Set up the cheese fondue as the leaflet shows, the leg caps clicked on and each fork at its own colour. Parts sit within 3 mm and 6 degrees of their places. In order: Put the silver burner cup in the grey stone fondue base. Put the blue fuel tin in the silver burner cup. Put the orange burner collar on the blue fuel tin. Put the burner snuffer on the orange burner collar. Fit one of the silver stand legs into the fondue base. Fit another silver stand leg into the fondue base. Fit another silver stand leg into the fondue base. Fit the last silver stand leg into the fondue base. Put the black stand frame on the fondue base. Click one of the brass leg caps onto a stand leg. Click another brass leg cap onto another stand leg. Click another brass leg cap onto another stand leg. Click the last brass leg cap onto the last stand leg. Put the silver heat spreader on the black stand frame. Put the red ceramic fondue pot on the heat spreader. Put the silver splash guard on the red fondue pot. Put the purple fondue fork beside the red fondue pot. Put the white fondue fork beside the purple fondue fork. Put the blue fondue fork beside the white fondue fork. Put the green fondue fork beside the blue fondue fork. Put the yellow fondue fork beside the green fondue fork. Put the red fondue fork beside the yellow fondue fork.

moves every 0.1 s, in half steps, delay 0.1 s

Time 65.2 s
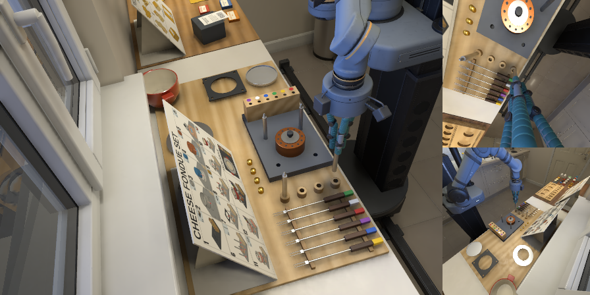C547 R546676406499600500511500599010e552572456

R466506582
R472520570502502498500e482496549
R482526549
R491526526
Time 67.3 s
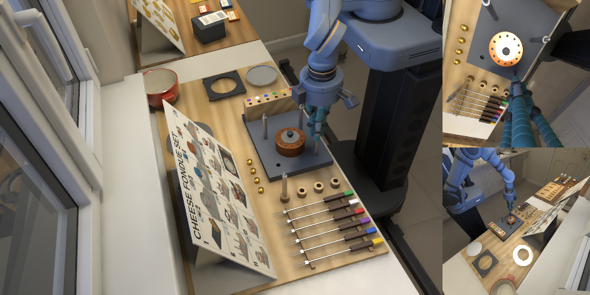C547 R538687426500600500512500599010e547572467

R500508500
R500506500
hold
hold
R500500500
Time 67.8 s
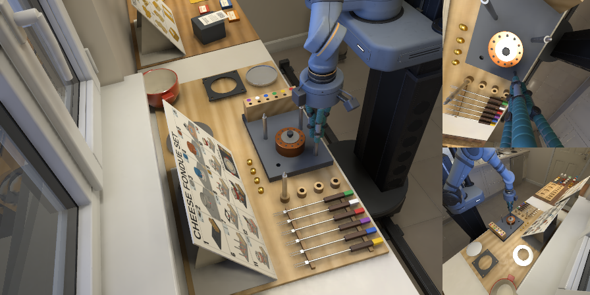C547 R538688426500600500512500599010e546573466

hold
hold
hold
R500500500500500500519
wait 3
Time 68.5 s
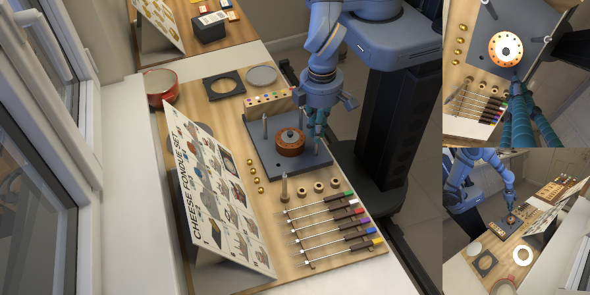C547 R538688426500600500512500599017e546573466

hold
hold
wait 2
R500492500
R500480500
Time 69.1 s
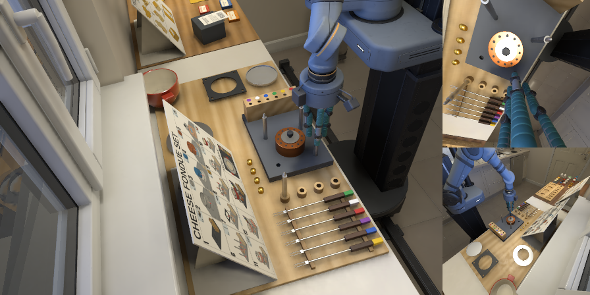C547 R538688426500600500512500599029e546573466

R500458500
R498438496
R489432489
R481440475
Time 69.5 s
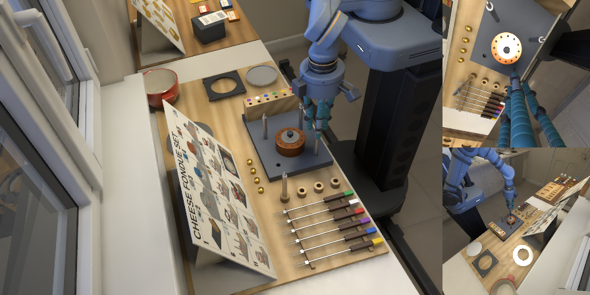C547 R538679425500600500512500599029e547568470

R464460454
R451480436
R438496423502498500500
R434506417
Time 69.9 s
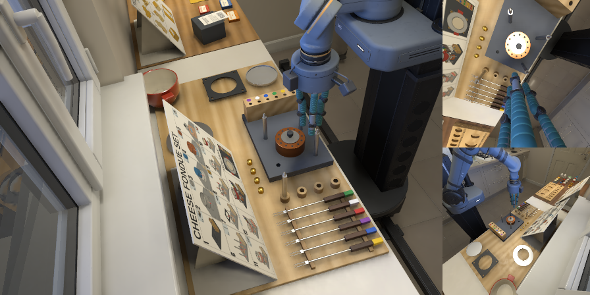C547 R531669416501600500512500599029e544568466

R436514419
R442520425
R455528442
R466534460
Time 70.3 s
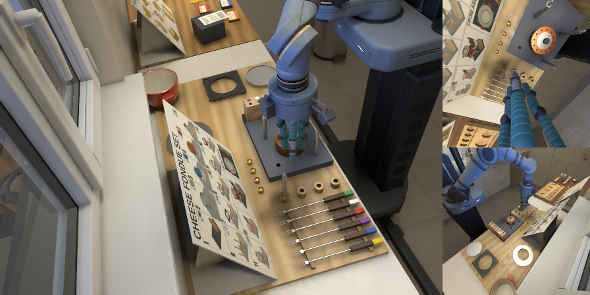C547 R517672399502600501511499599029e537579450

R481530479
R494524492
R498514498
R498504500498500502500
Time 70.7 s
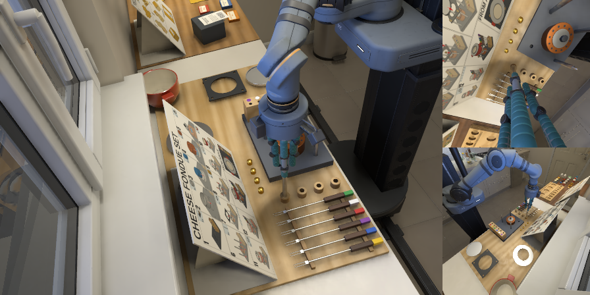C547 R513678394501600501511499599029e534585444

hold
hold
R502500500
hold
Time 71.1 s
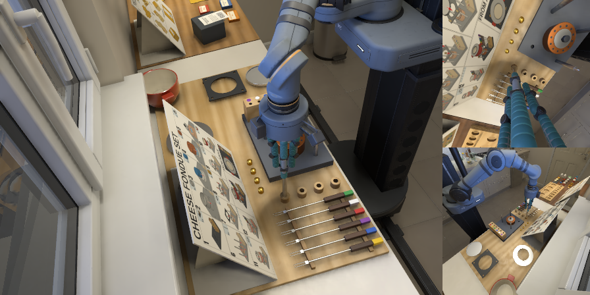C547 R512678394500600500511500599029e534585444

hold
hold
R500510500
R502522500
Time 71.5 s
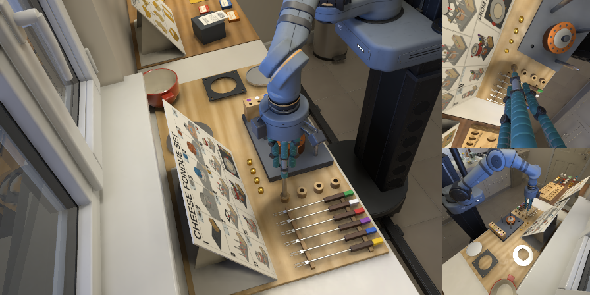C547 R513679394500600500511500599029e535585444

R504538498
R502546498
R500542500
R498530502
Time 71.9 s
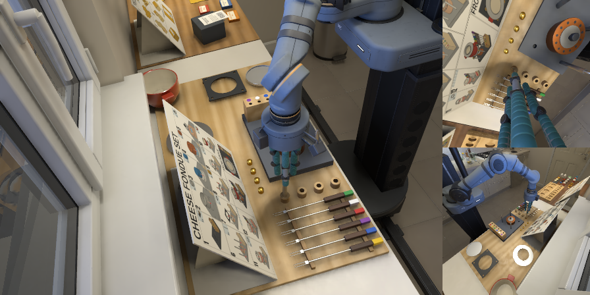C547 R513687393500600501511499599029e534589442

R500514500
hold
hold
R500500500
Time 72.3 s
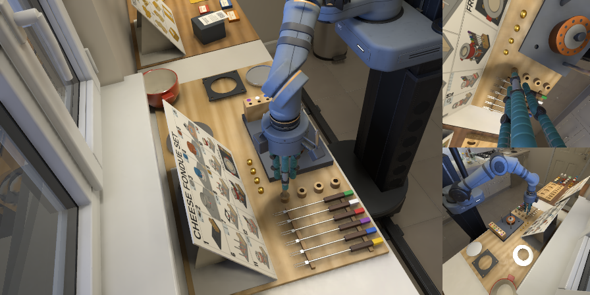C547 R513690393500600500511500599029e534591442

R500500500500498500471
R500500500
hold
hold
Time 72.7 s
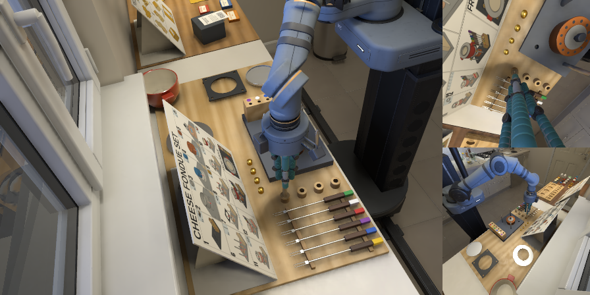C547 R513690393500600500510500599017e534591442

hold
hold
hold
hold
